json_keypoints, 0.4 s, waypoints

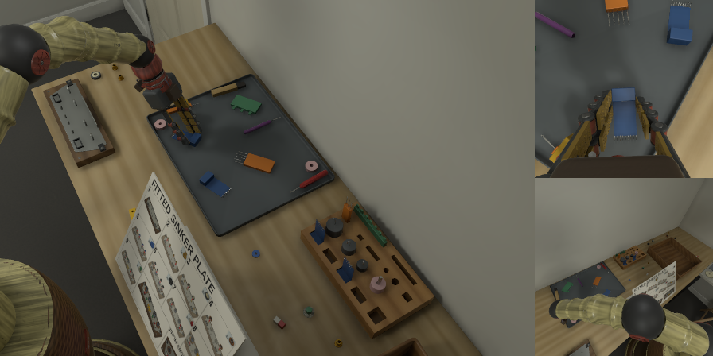R 523 516 33, 30 -26 -92, -64 -77 1, 37. Base. Camera 532 -506 1196, 12 57 -81, 98 -22 -1
{"arm": {"points": [487.1, 546.9, 143.1, 541.7, 537.9, 32.8, 505.1, 493.7, 33.3]}, "base": [0.0, 0.0, 0.000]}

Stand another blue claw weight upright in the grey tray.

{"arm": {"points": [486.0, 547.3, 146.6, 537.5, 533.9, 36.7, 509.2, 497.7, 37.4]}, "base": [0.4, -0.7, 0.000]}
